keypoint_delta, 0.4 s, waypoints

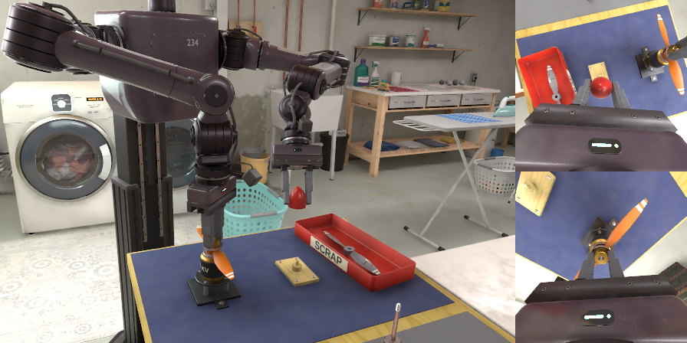R -77 383 736, 0 100 0, -41 0 -91, 24. L 99 342 853, 3 86 -52, -100 0 -6, 38. Camera 1366, 1 31 95, 100 -3 0

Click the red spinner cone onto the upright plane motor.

R500501499493499476506499525 L500500500509500500490500499
